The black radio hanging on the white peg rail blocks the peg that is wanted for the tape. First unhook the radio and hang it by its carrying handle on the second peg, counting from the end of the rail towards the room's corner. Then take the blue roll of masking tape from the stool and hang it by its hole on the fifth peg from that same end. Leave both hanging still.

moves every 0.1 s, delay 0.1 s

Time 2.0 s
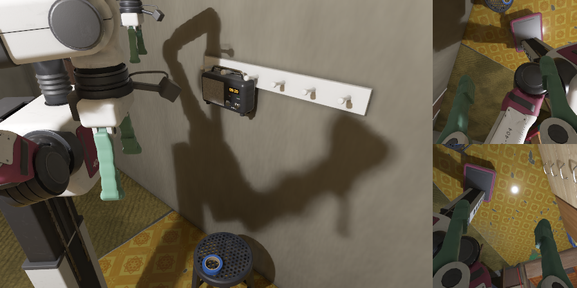C530 R463562334500600500504500400100e410517308 L438550470500600500504500400100e389519497

hold
R500498500 L500498500
R500491500e500492500 L500491500e500492500
R500483500e500483500 L500483500e500483500
R500477500e500478501 L500477500e500478499
R500475500e500478502 L499475500e499477497
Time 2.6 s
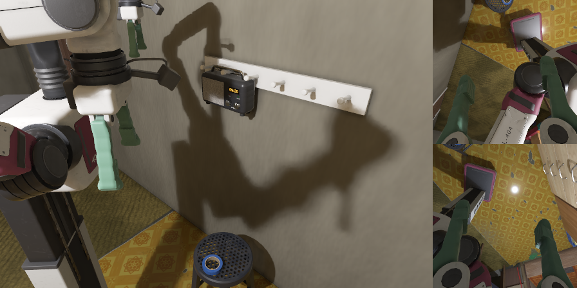C530 R463557334500600500504500400100e410513309 L438545470500600500504500400100e389515497

R500476500e500478502 L499476500e499478498
R499479500e500479501 L500479500e500479499
R500481500e500480499 L501481500e500480501
R500480500e500480499 L501480500e500479500
R500480500e500480500 L500480500e500480500
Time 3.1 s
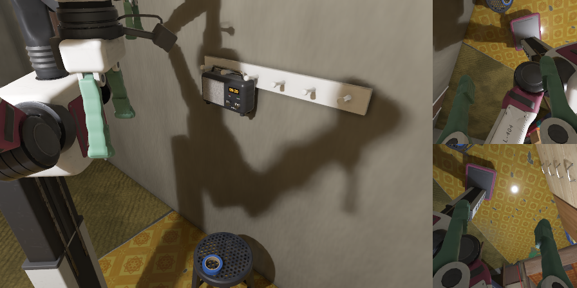C530 R463544334500600500504500400100e410501309 L438532470500600500504500400100e389503496

R500484500e501481498 L500484500e500482503
R500491500e501486496 L500491500e501487505
hold
hold
hold
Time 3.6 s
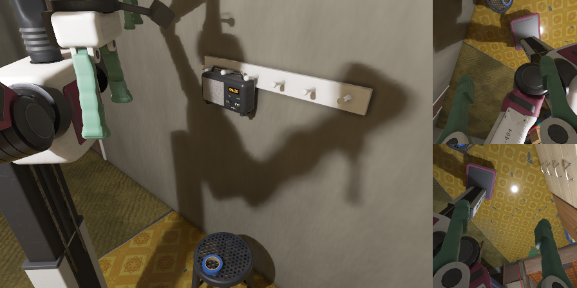C530 R463539334500600500504500400100e410493308 L438527470500600500504500400100e389495497

hold
L500500500500500500460
L503500499497498501460
L507501497494496501460
L514503495490492502500
L521505493487489503460
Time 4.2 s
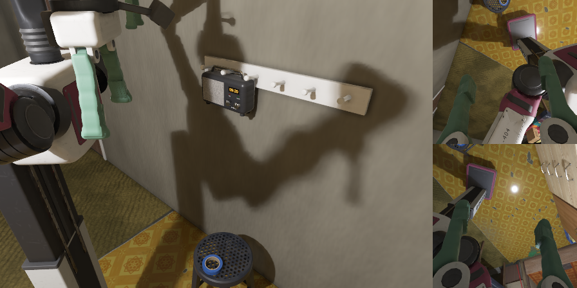C530 R463539334500600500504500400100e410493308 L439527469499600496507496400093e391495498

L528507491482485505460
L531508490479482507460
L532509490478480508460
L532510490479479509464
L530511488479479510500
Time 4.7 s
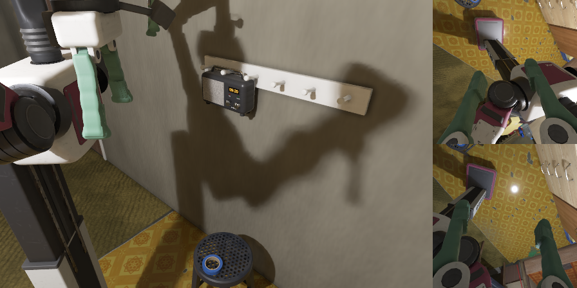C530 R464539334500600500504500400100e410493308 L454531464494592462538467414060e403498505

L529511487478479510500
L529511486478479510500
L529511487479479510500
L529509487479479509500
L529508488479479509500
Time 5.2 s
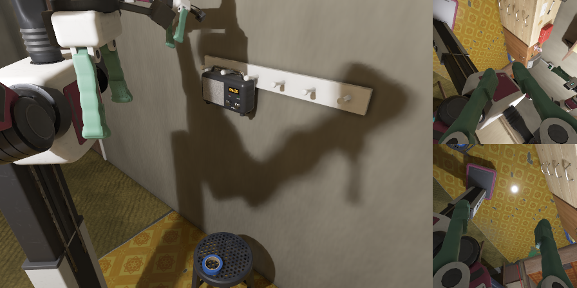C530 R463539334500600500504500400100e410493308 L470537457499569427574452453024e412506512

L529506490479478509500
L528505493479477509500
L528504497479477508500
L528503502480477508500
L527503506481476509500
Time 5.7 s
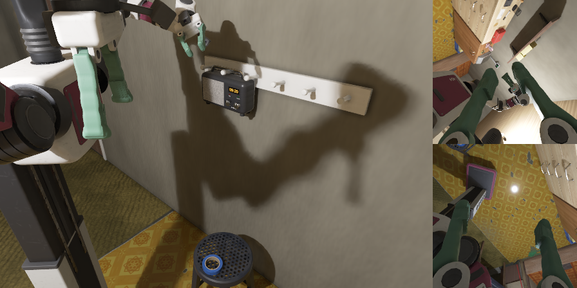C530 R464539334500600500504500400100e410493308 L485541453523538410591459506024e414516519

L525504510481476509500
L524505513481476509500
L523507516481477510500
L520508518481478510500
L518510519480478510500
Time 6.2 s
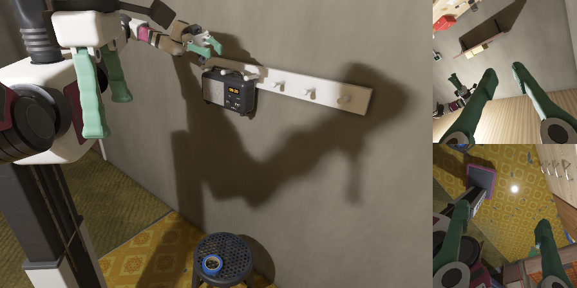C530 R463539334500600500504500400100e410493308 L499544459556513419582487555024e411535527

L517510521479478510500
L516511522479478509500
L513512524479478508500
L510512526479478507500
L508511529479478505500
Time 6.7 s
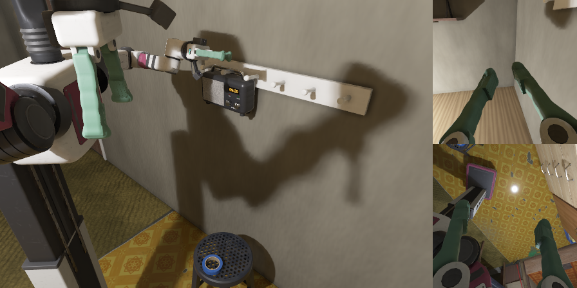C530 R463539334500600500504500400100e410493308 L507549470582500442556524579024e408565528

L505511531479478504500
L501512534479477503500
L497511537479476502500
L493511539479476501500
L490511541480476499500
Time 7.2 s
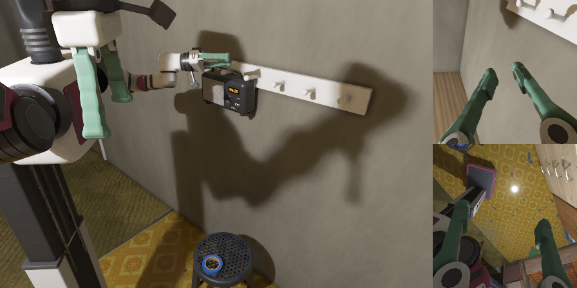C530 R463539334500600500504500400100e410493308 L510556489599492488514563576024e406587519

L488512542480477498500
L487513543479477498500
L486513544479477498500
L486515544479477498500
L486516544478477497500
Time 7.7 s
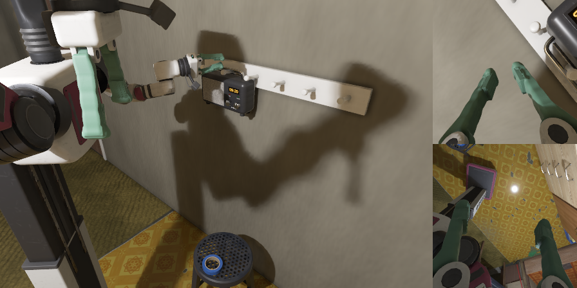C530 R463539334500600500504500400100e410493308 L503563512594494534489589545024e403595515

L486517543478477497500
L486517541479477498500
L486517538480479498500
L487514532484481498500
L489511525488484499500
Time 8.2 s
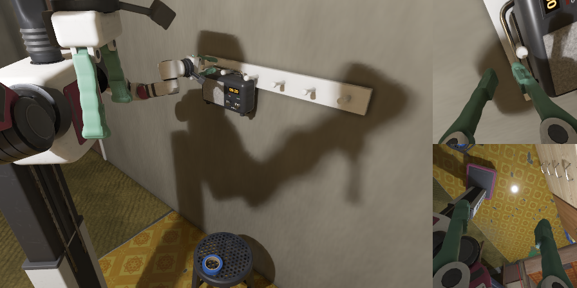C530 R464539334500600500504500400100e410493308 L496572534572511568485599500024e405593516

L492507516491489499500
L495504509495494499500
L498501504498497500500
hold
L500500500
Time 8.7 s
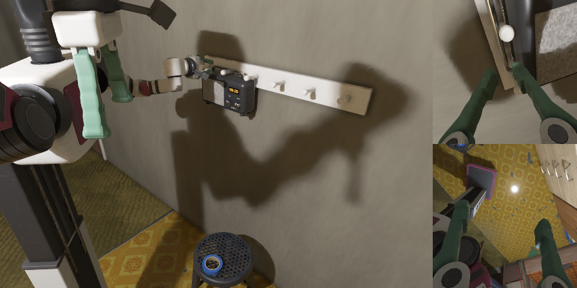C530 R463539334500600500504500400100e410493308 L492576542560520578488598483024e408591518

hold
L500500501
L502501506
L504502512
L507504519
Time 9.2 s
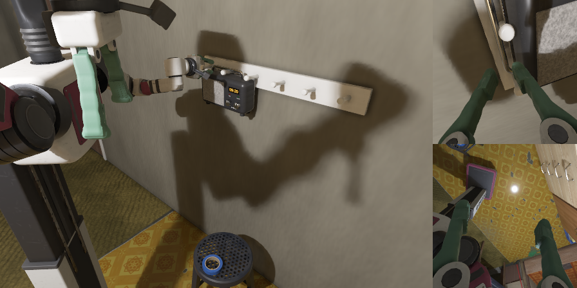C530 R463539334500600500504500400100e410493308 L493576544559521578488598483024e407590518

L508505523
L508505520
L508504515
L508503511
L507502509
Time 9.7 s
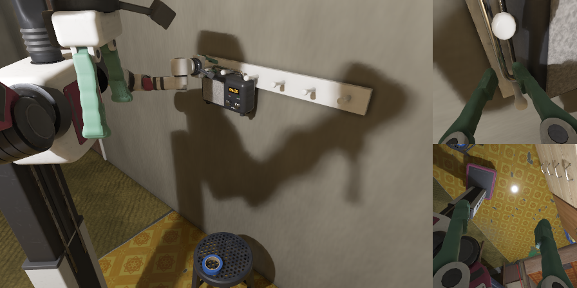C530 R463539334500600500504500400100e410493308 L497579554559521578488598483024e407585521

L507502508
L506502507
L503501504
hold
hold
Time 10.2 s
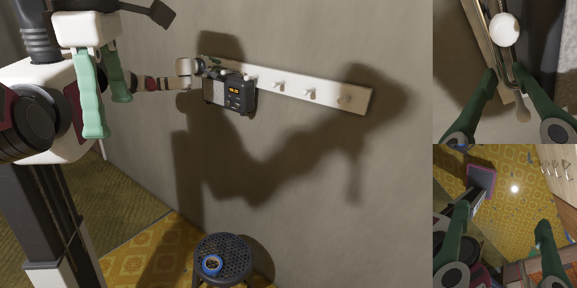C530 R463539334500600500504500400100e410493308 L500580558559521578488598483024e409586520

L500500500500500500484
hold
hold
hold
hold
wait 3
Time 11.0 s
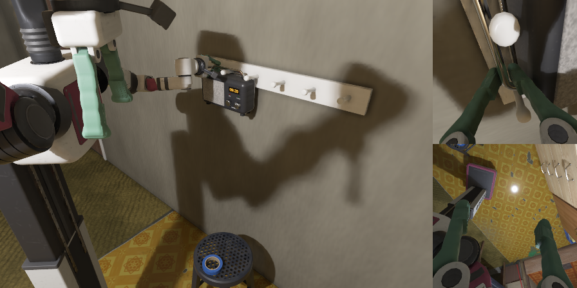C530 R463539334500600500504500400100e410493308 L500580558559521578488598483012e409586520

hold
L499500500500500501495
hold
L499499500500500500500
hold
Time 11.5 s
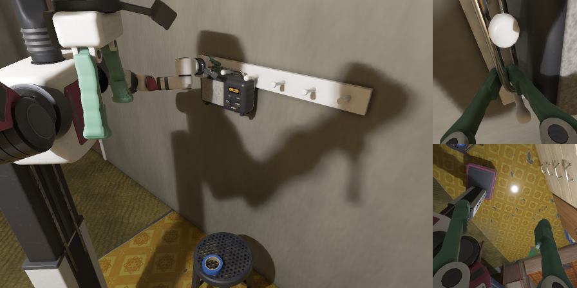C530 R464539334500600500504500400100e410493308 L500580558559521578487598483007e409586521

hold
hold
hold
hold
L499500500500500500506
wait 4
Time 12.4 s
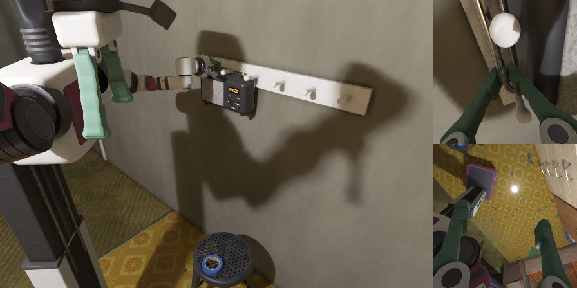C530 R464539334500600500504500400100e410493308 L500580558560521578488598483006e410586521

hold
L498499499
L496499497
L496499496500500500495
hold
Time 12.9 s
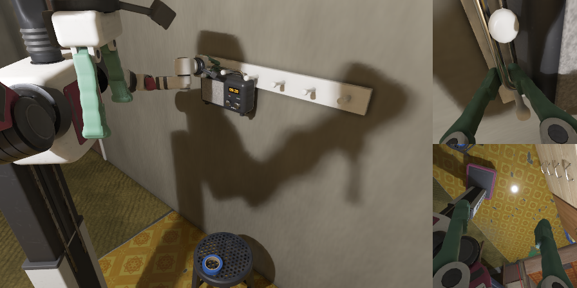C530 R464539334500600500504500400100e410493308 L499579557559521578488598483012e408585521

hold
hold
hold
hold
hold
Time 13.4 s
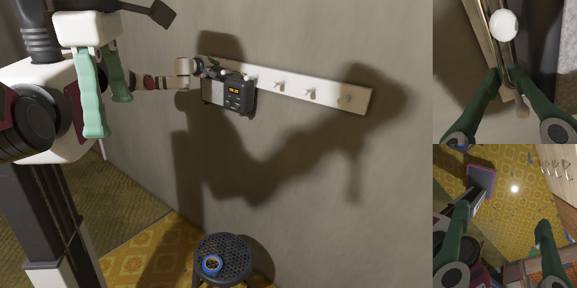C530 R464539334500600500504500400100e410493308 L499579557560521578488598483012e408584521

hold
L501500497500501500500
L504499494500502500500
L507499490
L509499488500502500500
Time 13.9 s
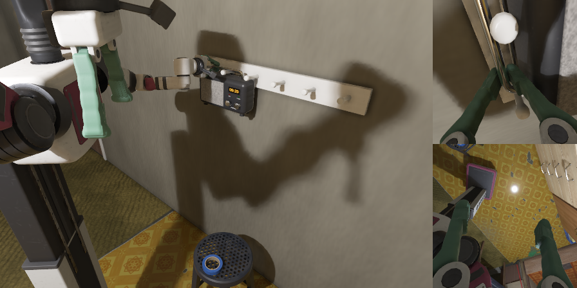C530 R463539334500600500504500400100e410493308 L499579556560521577488598483007e409585521

L508499488501503501500
L505498488502504502500
L501498489501504502500
L497498490501504502500
L493497490
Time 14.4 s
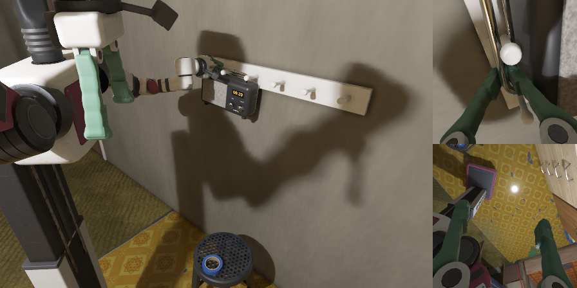C530 R464539334500600500504500400100e410493308 L503578550564521574485598485007e412589518

L491497489501501501500
L491498490
L492500494
hold
hold
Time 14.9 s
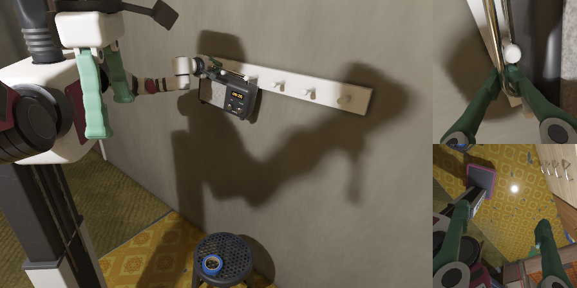C530 R464539334500600500504500400100e410493309 L501577546566521573482598487005e410589519

hold
hold
L500495492502500502500
L498494482503500505500
L497493475503501507500
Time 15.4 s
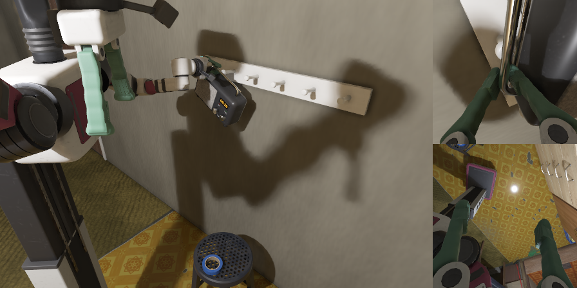C530 R464538335500600500505500400100e410493309 L501579548565522573481597487006e410590518

L498494472503501508500
L501495470502500508500
L506497470500500507500
L511501470498500506500
L514501470498500505500
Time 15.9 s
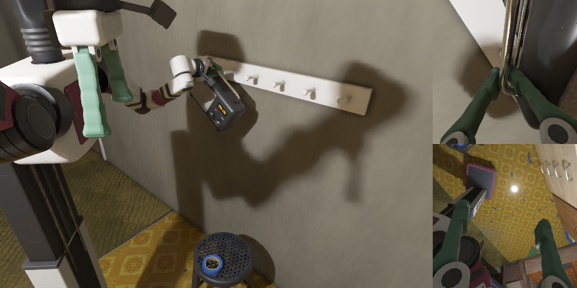C530 R464539335500600500504500400100e410493308 L501578533562529573465594493005e425604504

L518499468498501504500
L513497477498501502500
hold
L497497498
R495499500
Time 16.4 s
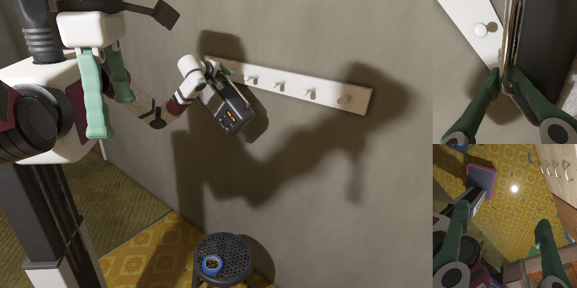C530 R465539334500600500504500400100e410493308 L509579521560535572459591490005e441609487

hold
hold
hold
L500499497
hold
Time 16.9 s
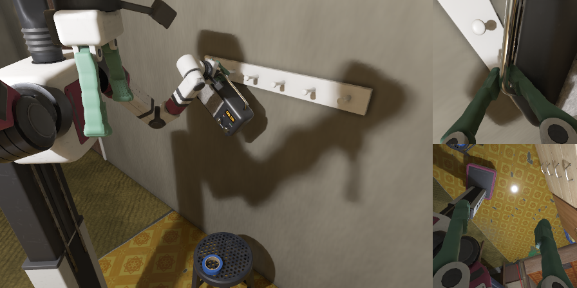C530 R464539335500600500504500400100e410493308 L508579522560535572460591490005e441609487

L497497498
hold
hold
hold
R499500498
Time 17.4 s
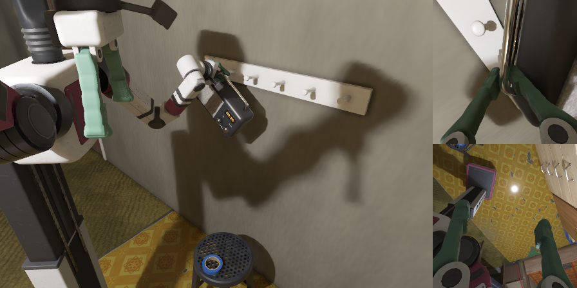C530 R464539335500600500504500400100e410493308 L508580522560535572460591490005e440609487

hold
L501497493
L506496487498501500500
L513495478496502500500
L519495469494503501500
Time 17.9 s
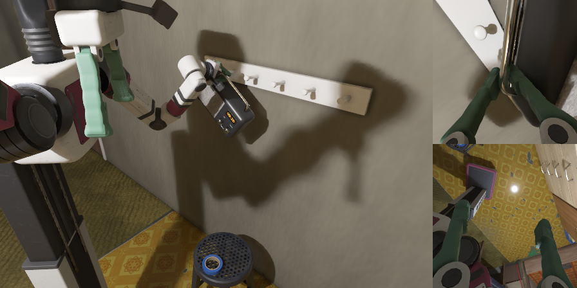C530 R464539335500600500504500400100e410493308 L510580520561536571459591489005e443610484

L524495463493504501500
L526494461491504500500
L527494462490504499500
L527493464489505498500
L527493465487505497500
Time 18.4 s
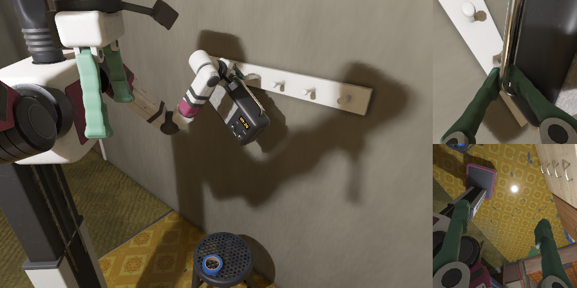C530 R464539334500600500504500400100e410493308 L524579502564545562457588479005e458605467

L527492466486505497500
L527492466486505497500
L527493465486504496500
L528493466488503497500
L529493470491503499500
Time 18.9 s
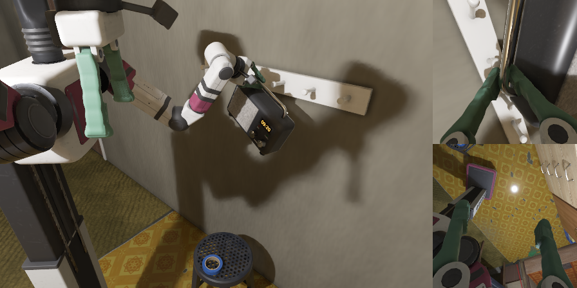C530 R464539335500600500504500400100e410493308 L540576483571555544460583462005e467596457

L530494476496501501500
L531496481500499503500
L530497484502498503500
L530496485502498503500
L525496487502498503500
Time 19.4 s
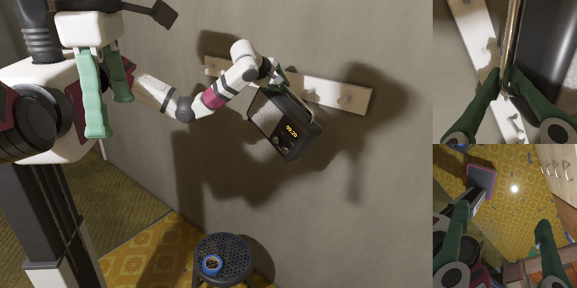C530 R464539334500600500504500400100e410493308 L558576471569559542457580459005e475584449

L516495491501499502500
L507495495
L500494498499500500500
hold
hold
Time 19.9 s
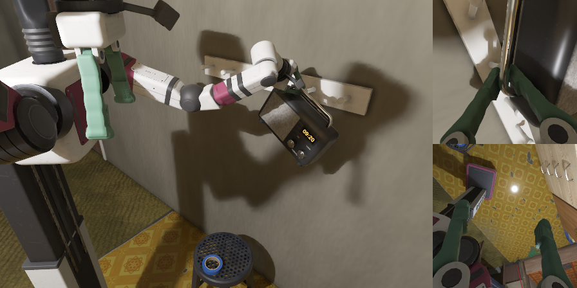C530 R464539334500600500504500400100e410493308 L568576467566560546454580462005e480574446

L497496500498500499500
hold
hold
hold
L496496499
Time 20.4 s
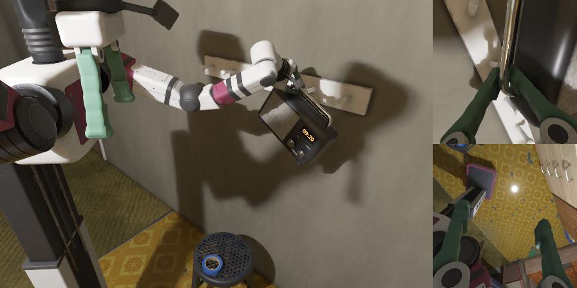C530 R464539334500600500504500400100e410493308 L568576467566559546454580462005e479574446

hold
L496497502497501500500
L496498508494502500500
L495499514492503499500
L495499518491504499500
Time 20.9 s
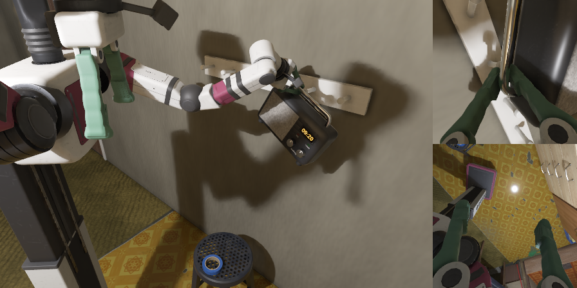C530 R464539334500600500504500400100e410493308 L567576469566561543454579460005e479575448

L495500519490504499500
L496499518491503499500
L499499515494502499500
L504497511497501500500
L506496506
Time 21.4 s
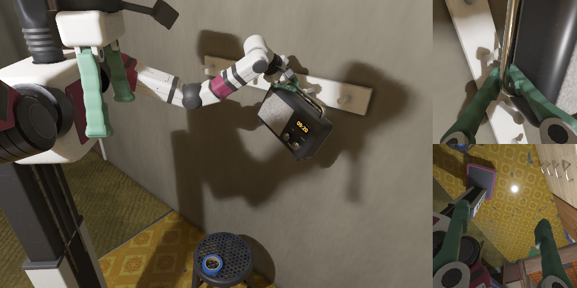C530 R464539335500600500504500400100e410493308 L567578479570565530452574452005e479578460

L505492503
L502491501
L501490501498500500495
L501490501
L501489501
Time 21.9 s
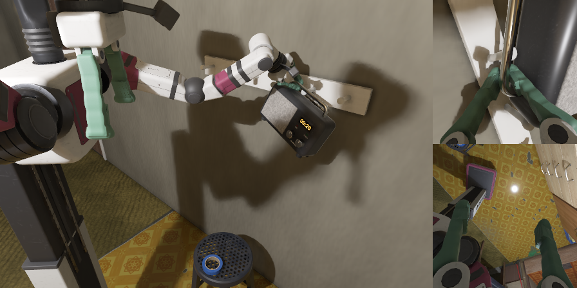C530 R464539334500600500504500400100e410493308 L571578482569566530451573452006e480573461

L500490500
L499492499
hold
L498493497
hold
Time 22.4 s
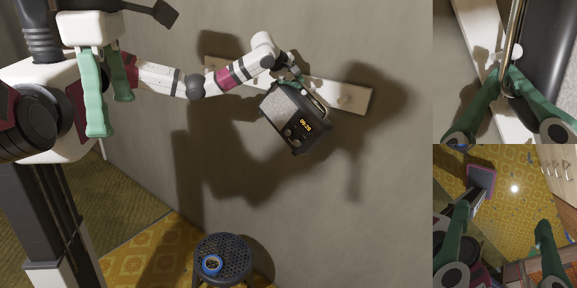C530 R464539335500600500504500400100e410493308 L572577483569566530451573453003e481571461

hold
L498493499495498499500
L498494500492496499500
L499496501490494500500
L499497502488493501500
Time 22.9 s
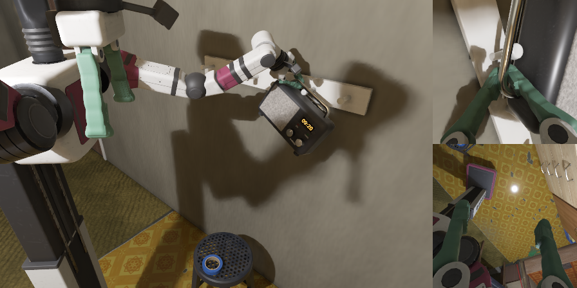C530 R464539335500600500504500400100e410493308 L572578484568568528451570448002e481570462

L499497502490495501500
L500497502492497500500
L501497502494498499500
L501497503494499498500
L502499504495498498500
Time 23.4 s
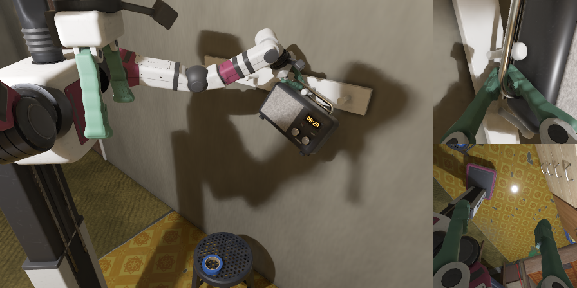C530 R464539334500600500504500400100e410493308 L573579486564573524454562436002e483565463

L504499505495498498500
R501500501 L504500505495498497500
L504500505495498497500
R503500503 L504500506495497497500
L504500506495497496500
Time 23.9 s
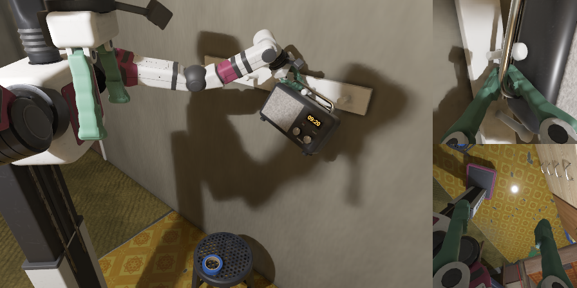C530 R463539333500600500504500400100e410493308 L573580486567572520456560433002e482565465

L504501506495497495500
L504501506495497496500
L504501506495497496500
R501500502 L503500504495498496500
L499498500495499497500
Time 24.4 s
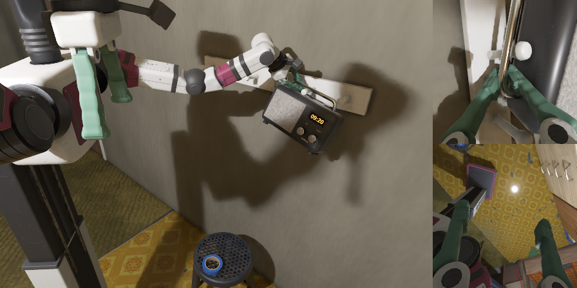C530 R464539334500600500504500400100e410493309 L575581487570569518461559429002e481569467

L496496498495499497500
R494499496 L494495496
R494499497 L494494495
R496499498
hold
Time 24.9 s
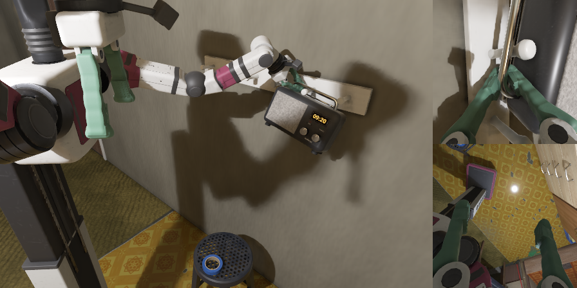C530 R464539334500600500504500400100e410493308 L575582488572567517463558427002e480571468

L499496500497499498500
L498496502498499496500
R498500499 L497496503500499494500
L496496504501499491500
L494497504502499489500
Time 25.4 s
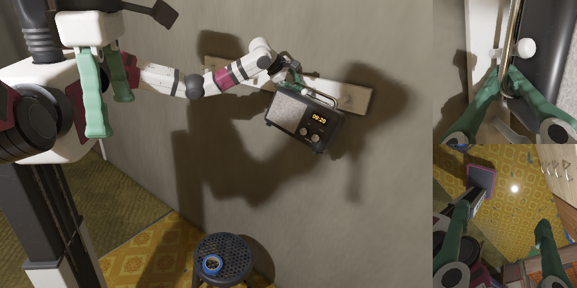C530 R464539334500600500504500400100e410493308 L575582489575564518466561428002e479574469

L494497506502497488500
L494498507502496488500
L493499507502496489500
L492500507503497492500
L493500506503498495500
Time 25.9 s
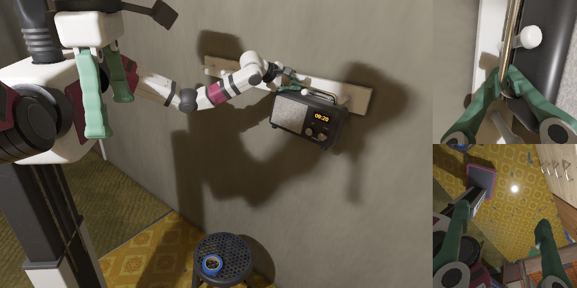C530 R464539334500600500504500400100e410493308 L574582492585546526483571432002e473586469

L493501506502499497500
L493501506502499497500
L494501506502499498500
hold
L497501503
